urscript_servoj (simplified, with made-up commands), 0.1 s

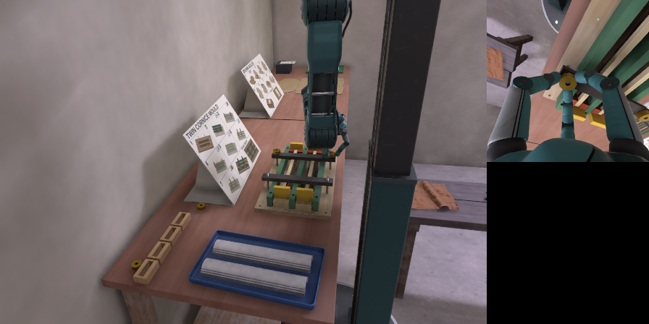R joints 79 -7 113 -42 -110 -92, 56 -250 92, -1 0 -100, 100 -3 -1, 26, tips 0 -22 152, 19 11 153, -18 10 152. Torso joints 830. Base. Camera 10 947 701, 28 -84 -47, -96 -27 -8
servoj([1.3830, -0.1175, 1.9782, -0.7408, -1.9275, -1.6023])
rq_move(210)
set_thumb([0.000, -0.022, 0.152])
set_index([0.019, 0.011, 0.153])
set_middle([-0.018, 0.010, 0.152])
set_torso([0.830])
set_base([0.000, 0.000, 0.0000])

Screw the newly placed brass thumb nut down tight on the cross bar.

servoj([1.3872, -0.2075, 2.0633, -0.6796, -1.6573, -1.9100])
rq_move(205)
set_thumb([0.000, -0.024, 0.151])
set_index([0.021, 0.012, 0.152])
set_middle([-0.018, 0.011, 0.152])
set_base([0.000, 0.000, -0.0001])
